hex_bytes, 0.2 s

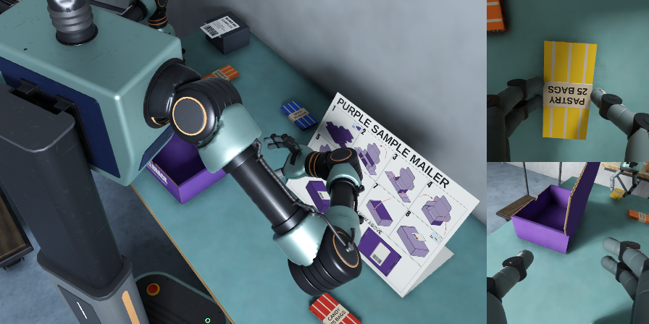R 43 989 841, -74 44 50, 48 -18 86, 77, tips 0 -48 146, 12 46 147, -12 46 147. L -250 1103 1331, 10 98 -16, -86 0 -51, 51, tips 0 34 145, 12 -34 146, -12 -35 147. Base. Camera 1150, 0 77 64, 100 0 0

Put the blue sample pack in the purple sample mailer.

84BAC788F7CD6848695AA8008008008008008008008008008487FC6B0800800800B788007E97FC800800800800800800800800800
